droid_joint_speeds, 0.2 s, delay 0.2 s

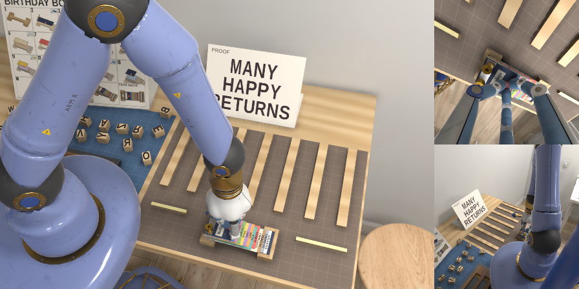R joints 35 31 -10 134 20 16 8, 290 -225 56, 0 0 -100, 34 -94 0, 9, tips 0 -10 147, 12 6 147, -12 7 147. Torso joints 579. Base. Camera -47 -514 896, 46 42 -78, 60 -80 -7

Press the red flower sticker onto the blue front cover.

[-0.01, -0.03, -0.01, 0.01, -0.01, 0.02, 0.01, 0.92, 0.000, -0.008, 0.000, 0.000, 0.000, 0.000, 0.000, 0.000, 0.000, 0.000, 0.000, 0.000, 0.00]
